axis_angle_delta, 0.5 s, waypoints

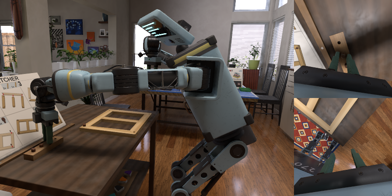R 299 -151 1052, 0 0 -100, 71 -70 0, 50. L 652 438 857, 1 0 -100, -79 62 -1, 23. Base. Camera 192 1168 1201, 10 -97 -21, -99 -11 3

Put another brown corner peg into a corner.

right position: 0.0 0.0 0.0
left position: 0.0 -0.2 1.6; rotation: 0.87 -0.41 0.26 0.4; gripper: 0.0
